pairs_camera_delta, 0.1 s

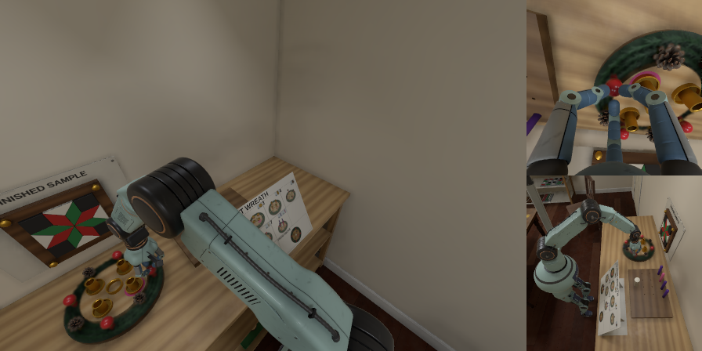R -409 325 717, -11 78 62, -86 23 -45, 17, tips 0 -16 147, 14 8 147, -15 9 146. Base. Camera 782, 0 -80 -60

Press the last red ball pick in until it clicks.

rotation rx=-0.1 ry=+0.1 rz=+0.1 grip=-6 thumb thumb_x=+0 thumb_y=+4 thumb_z=-2 index index_x=-4 index_y=-3 index_z=-2 middle middle_x=+4 middle_y=-2 middle_z=-2 | base forward=+0 left=+0 turn_left=+0.0
